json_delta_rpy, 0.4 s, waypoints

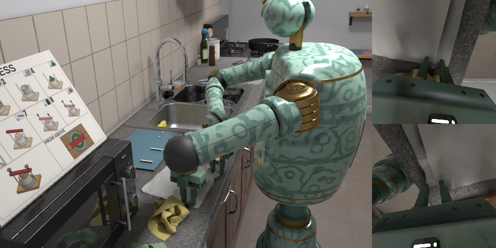R 283 -73 13, 1 1 -100, 95 -32 0, 26. L 353 138 14, 1 0 -100, -95 31 -1, 25. Base. Camera 128 1126 726, 20 -90 -39, -98 -21 -4

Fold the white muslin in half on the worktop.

{"right": {"position": {"x": -4.7, "y": 2.0, "z": -1.2}, "rotation": {"roll": -0.3, "pitch": 0.3, "yaw": 0.0}, "grip": 0.31}, "left": {"position": {"x": -3.4, "y": 1.2, "z": -2.4}, "grip": 0.28}, "base": {"forward": 0.0, "left": -0.1, "turn_left": 0.0}}
